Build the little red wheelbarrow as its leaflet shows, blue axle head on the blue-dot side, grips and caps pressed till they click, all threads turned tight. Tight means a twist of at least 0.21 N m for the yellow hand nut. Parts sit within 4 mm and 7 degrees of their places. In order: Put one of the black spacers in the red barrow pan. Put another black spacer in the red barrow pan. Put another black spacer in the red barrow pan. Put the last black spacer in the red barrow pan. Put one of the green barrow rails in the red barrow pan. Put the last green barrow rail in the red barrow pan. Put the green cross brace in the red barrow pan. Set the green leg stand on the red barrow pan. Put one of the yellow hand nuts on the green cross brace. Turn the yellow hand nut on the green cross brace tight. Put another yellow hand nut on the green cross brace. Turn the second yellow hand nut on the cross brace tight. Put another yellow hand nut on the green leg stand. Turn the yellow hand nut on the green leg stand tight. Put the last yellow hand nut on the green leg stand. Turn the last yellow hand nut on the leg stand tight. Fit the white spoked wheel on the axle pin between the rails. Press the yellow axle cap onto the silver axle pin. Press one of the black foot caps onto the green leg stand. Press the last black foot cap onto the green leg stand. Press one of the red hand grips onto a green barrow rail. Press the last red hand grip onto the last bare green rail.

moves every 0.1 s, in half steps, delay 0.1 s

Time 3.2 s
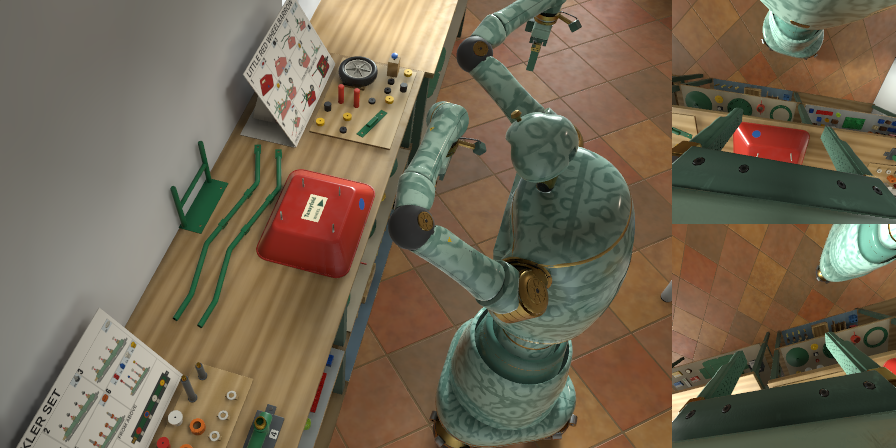C553 R646815636501600500464500407110e590777592 L562815515500600500464500407110e539766447

hold
B501500500
B504501501
R500500500 L500500500 B508501503
B512502504
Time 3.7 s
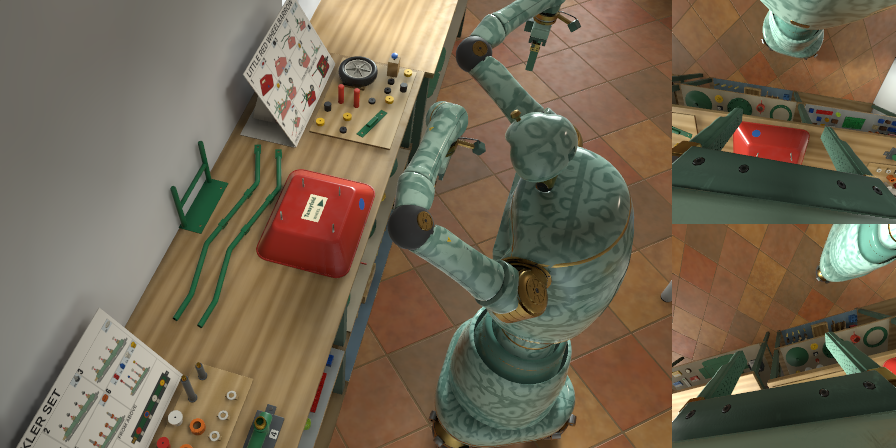C553 R644815636500600500464500407110e588777592 L560815515500600500465500406110e537766447

B516503505
B519503506
B522504507
B524504507
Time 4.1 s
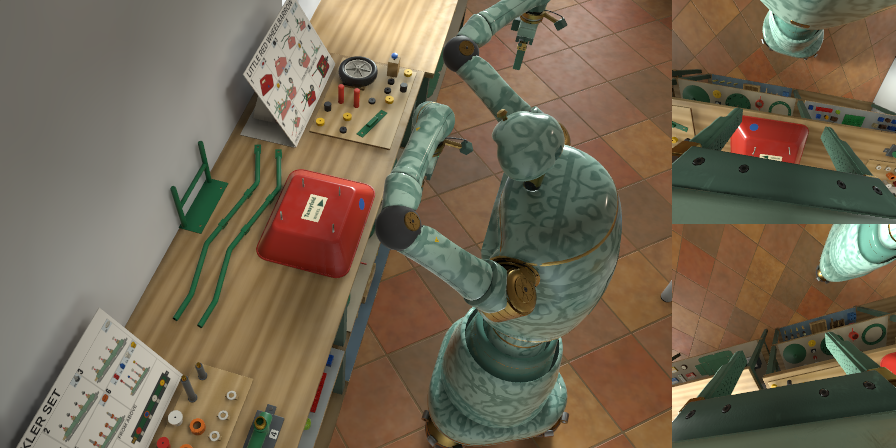C553 R633815638500600500466500406110e578777593 L552815515500600500466500406110e530766447

R499498498 B525504507
B525504508
B525504508
B525504507
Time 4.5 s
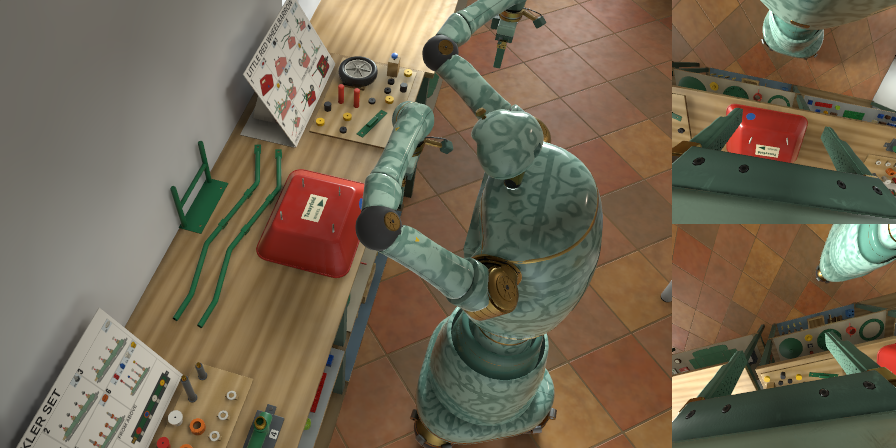C553 R618815640501600500468500405110e565777593 L540815515500600500469500405110e520766446

B524504507
B521504507
B518504506
B515503504
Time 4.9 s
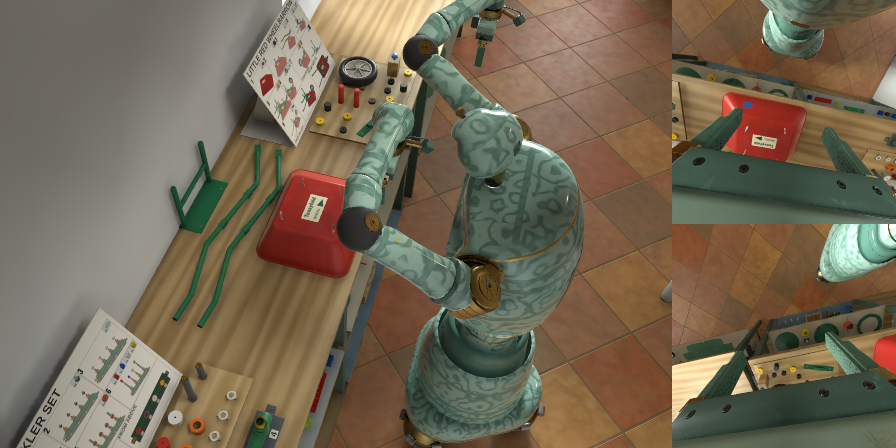C553 R606815641501600500470500405110e554777593 L530815515500600500470500404110e512766446

B512502503
B508501502
hold
hold
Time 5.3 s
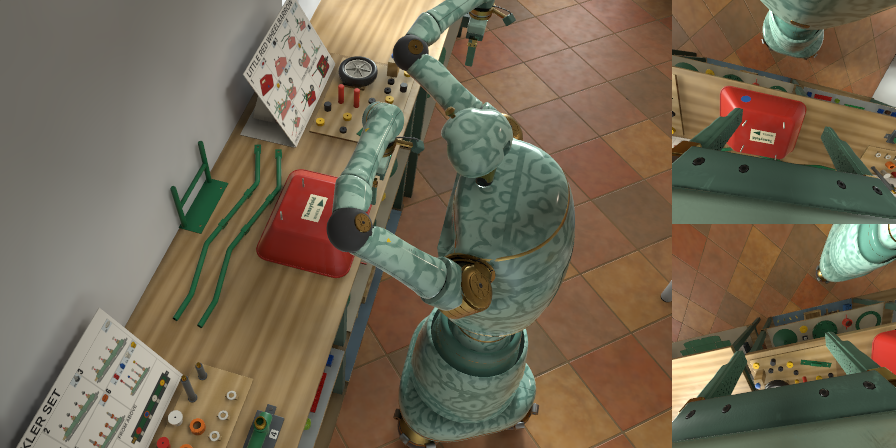C553 R601815642501600500471500404110e550777594 L526815515500600500471500404110e508766446

hold
hold
hold
R472516496499464504500
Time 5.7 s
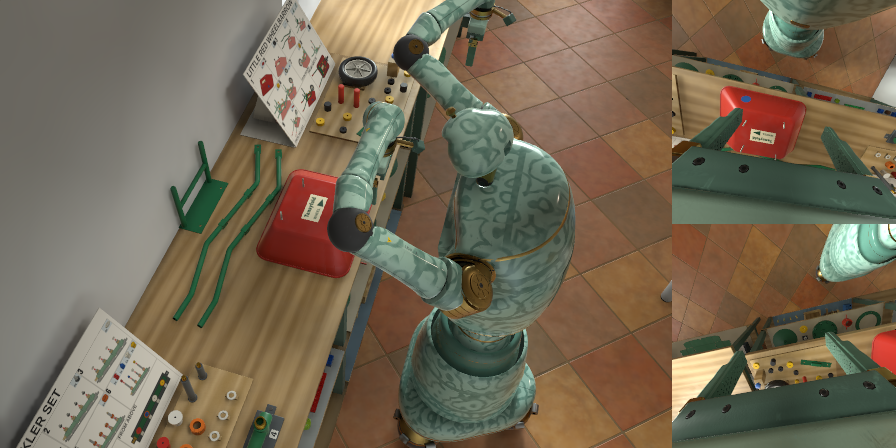C553 R602815642501600500471500404110e550777594 L526815515500600500471500404110e508766446

R442534494499428511460
R426540491500410513460
R424542491500406513460
R422544492502404514464
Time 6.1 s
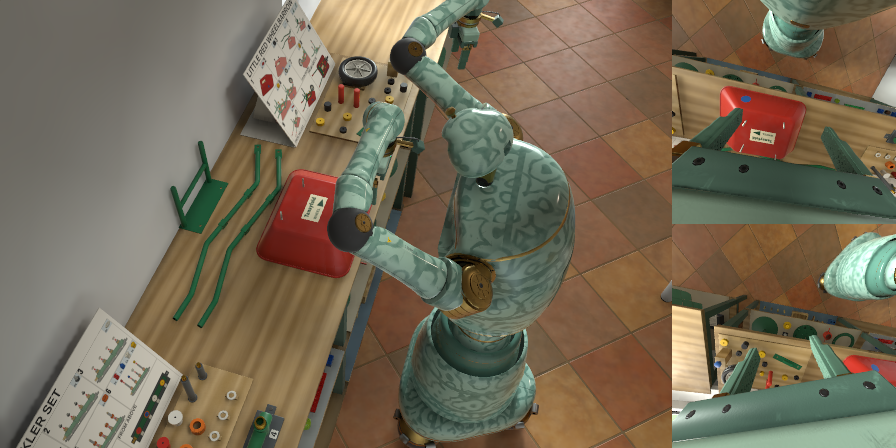C553 R587823640493600497531499405056e547774585 L527815515500600499471500404110e508766446

R422544492503404516500
R422542490505404515500
R422542490507406517500
R424542491510406520500e507478481
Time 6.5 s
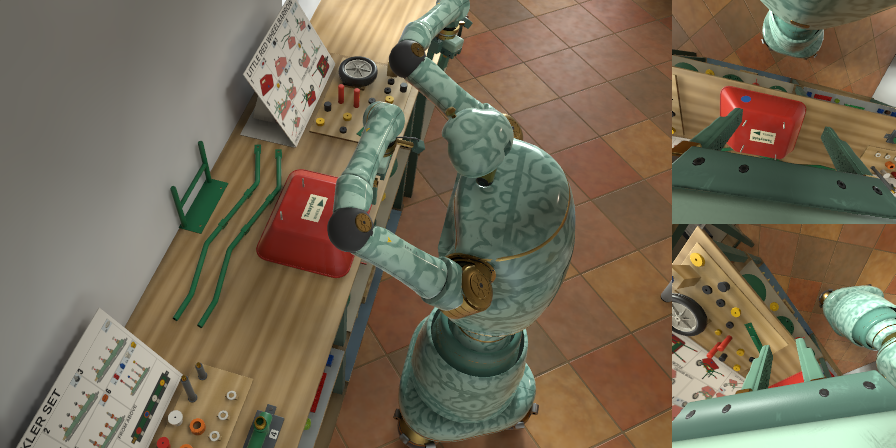C553 R570833639486599492586508449034e546770579 L527815515500600500471500404110e508766446

R424542491511406522500e511478488
R426542491513408521500e512484499
R424544491513406523500
R422542492514408525500
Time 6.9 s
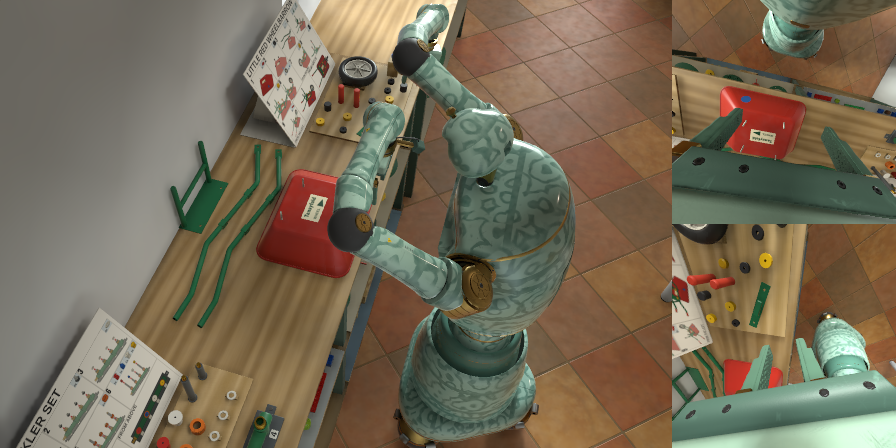C553 R553843637478597487595524518034e548767578 L527815515500600500471500404110e508766446

R424542491516408525500
R424542491518408526500
R426542491519408528500
R424542491519410528500
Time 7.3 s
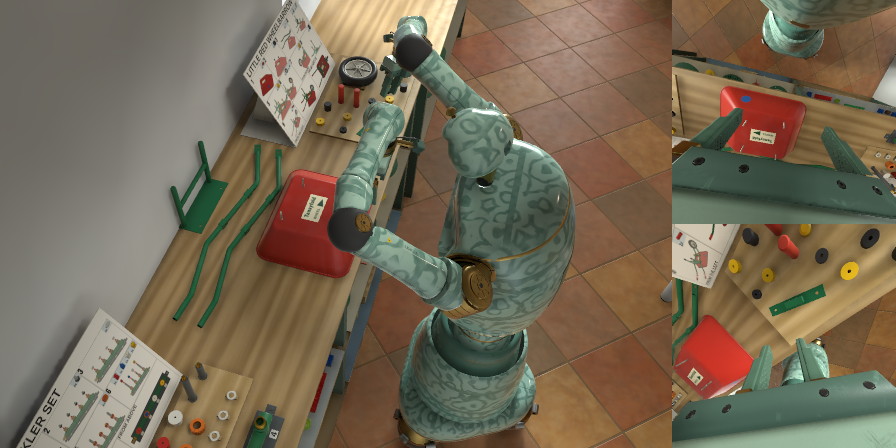C553 R537852635471594481556533576034e550766582 L527815515500600500471500404110e508766446

R427544492521410529500
R427544492524412532500e503520532
R427542494525414534500e478544519
R427546494525414534500e466560512
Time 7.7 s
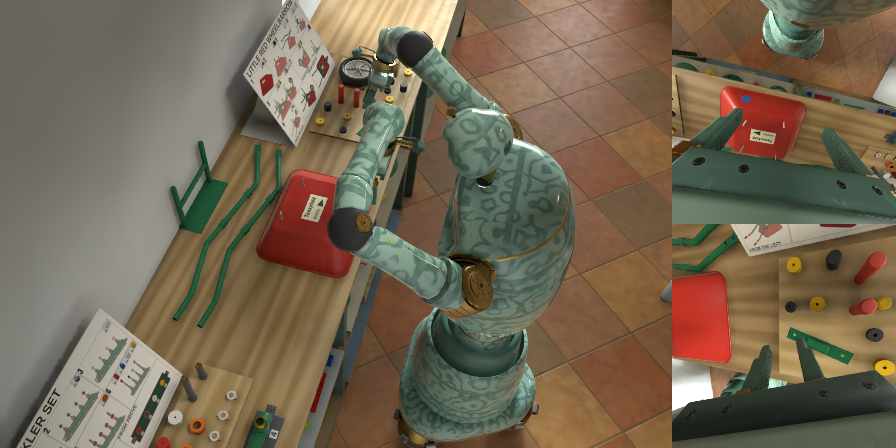C553 R520861633465590475488523597034e549772588 L527815515500600500471500404110e508766446

R429556492524418532500e478558523
R444566494519434528500e485558527
R462570497514454521500e482562522
R483560499508476512500e487550512
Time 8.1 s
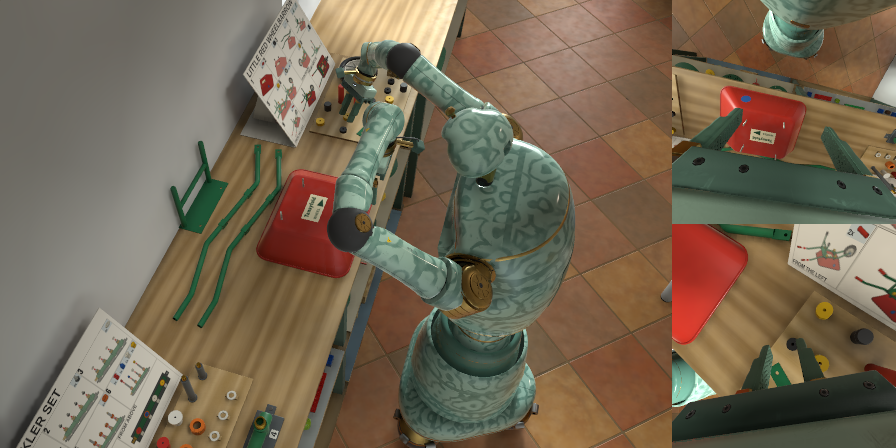C553 R507875632462587469440502580034e545785592 L527815515500600500471500404110e508766446

R498542501
R505520503
hold
hold
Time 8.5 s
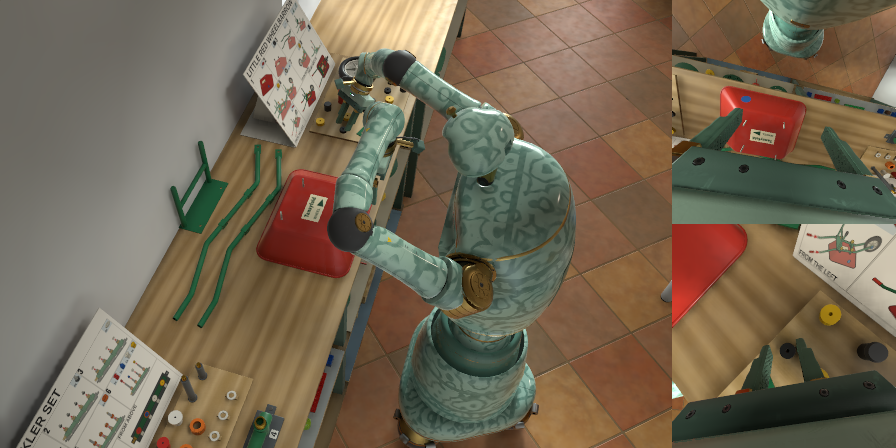C553 R506881632461587469437500578034e544790594 L527815515500600500471500404110e508766446

hold
hold
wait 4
R500516500502498499500e488522495
R498532501e483536491
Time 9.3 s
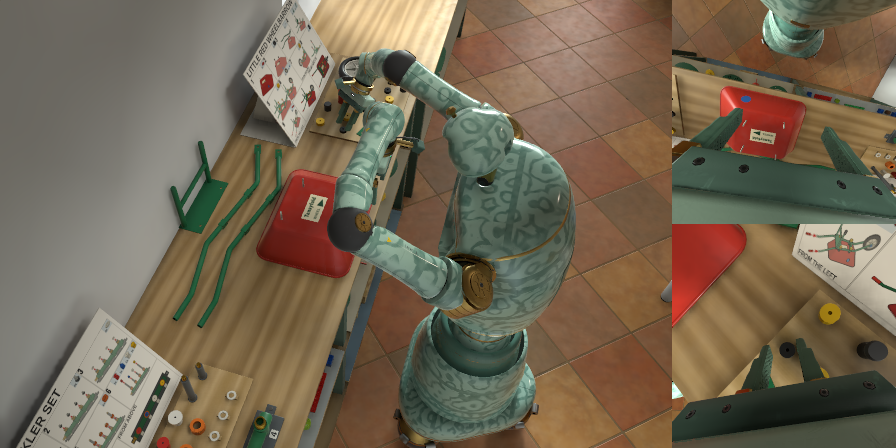C553 R507882632462587469437500578034e543791593 L527815515500600500471500404110e508766446

R498528501e490526495
R498508501501500502466e498508499
hold
hold
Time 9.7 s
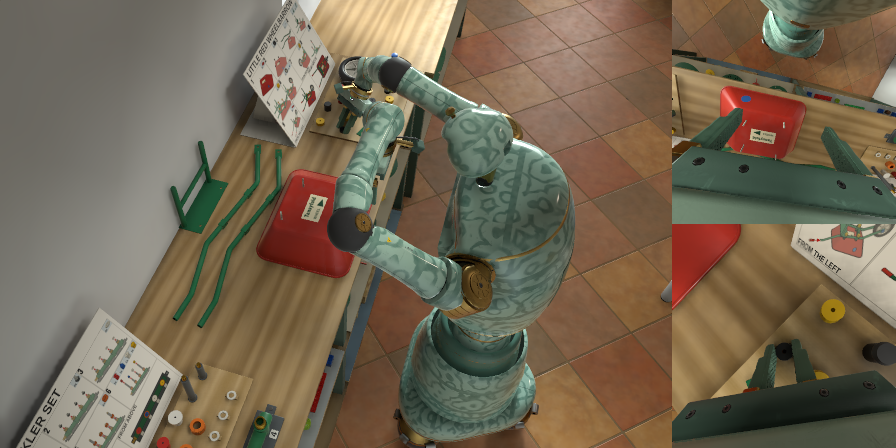C553 R506885632461587469437499578022e542795593 L527815515500600500471500404110e508766446

hold
hold
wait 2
L498500499501500502500
L492502500501502504500
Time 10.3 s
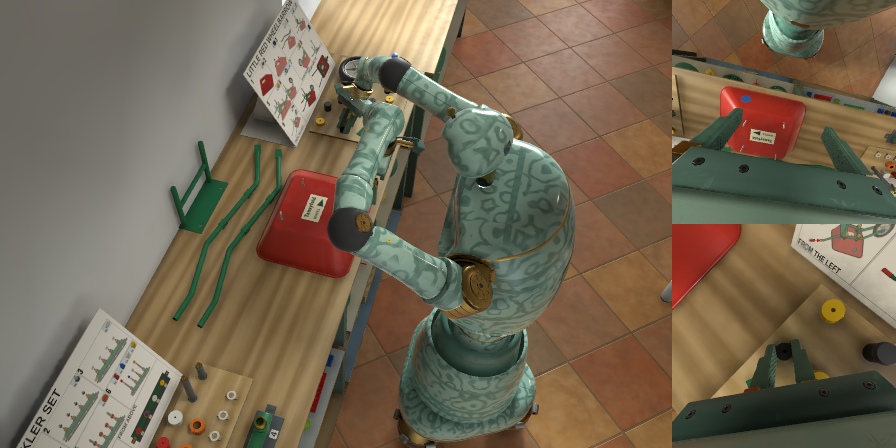C553 R506885632461587469437499578022e542795593 L526815515500600500471500404110e508766445

L484506501500502508500
L475508499501502512500
L468510499502504514500
L462510499501506516500
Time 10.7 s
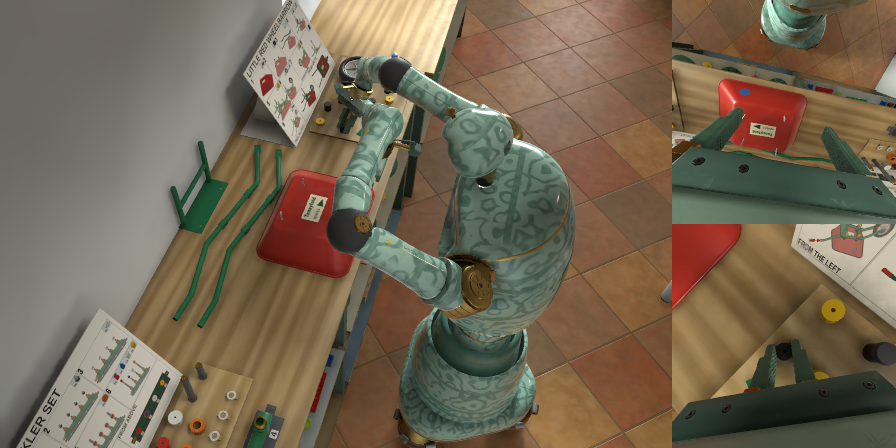C553 R506885632461587469437499578022e542795593 L521817515492600501469498405110e508767445

L456510500500506521500
L448512501501506525500
L441512499502508527500
L437510498501510531500e497502490
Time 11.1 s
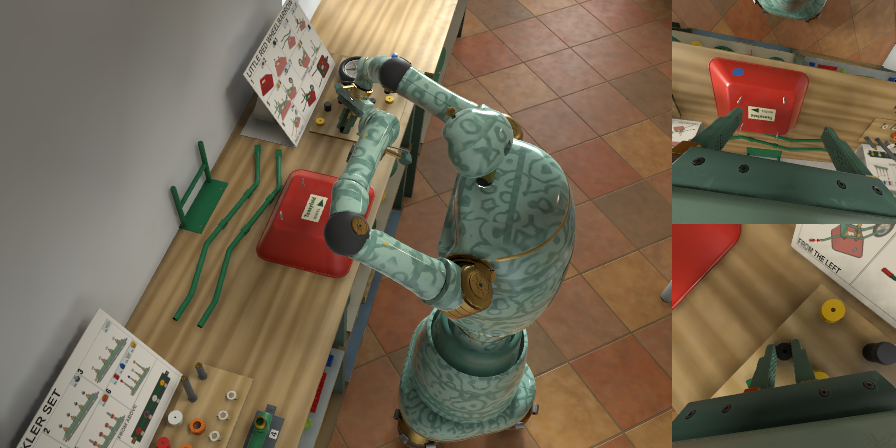C553 R506885632461587469437499578022e542795593 L510820515475597502465493407110e506769444

L432506497499510534500e497502490
L430502498500512535500e495506491
L424500497499514540500e490514488
L422496498498514542500e491514490
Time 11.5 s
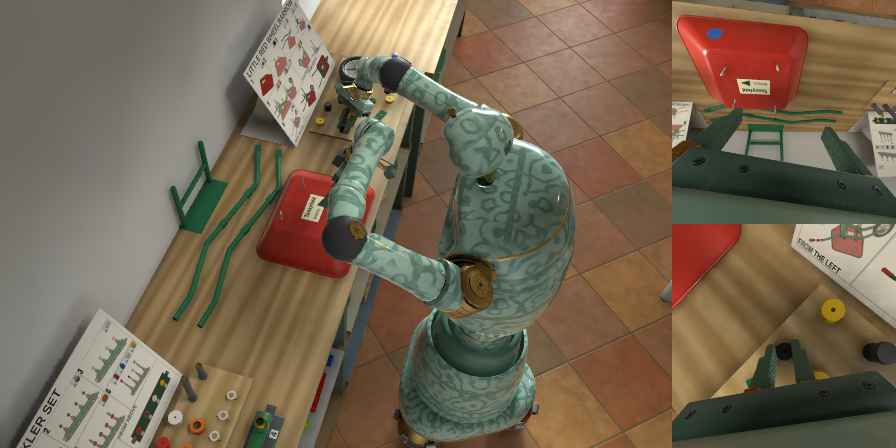C553 R506885632461587469437499578022e542795593 L495821514451587505460482410110e505770442

L424492497495514545500e491512492
L424484497493516548500e493510492
L426478497494518550500e492514486
L430472498492520550500e491516484
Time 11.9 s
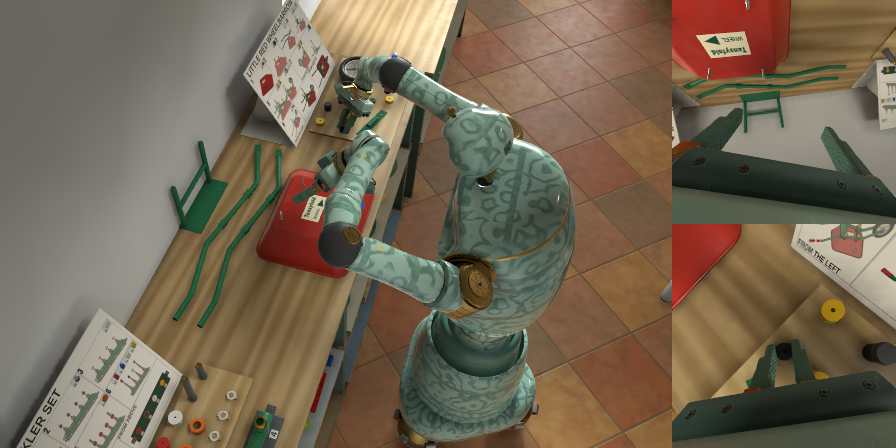C553 R506885632461587469437499578022e542795593 L478818514426567509459465416110e503773439

L437468500491520553500
L447460503489520555500
L457456504488520558500
L468454505488520558500
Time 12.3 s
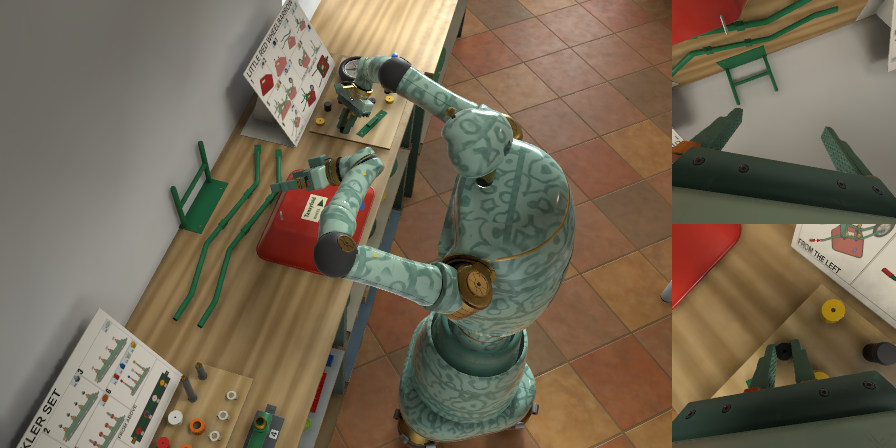C553 R506885632461587469437499578022e542795593 L466811515408534517465442426110e501777437

L479450506488522558500
L494448508488522560500
L507448510487522560500e492518479
L520448517483524557500e489526478
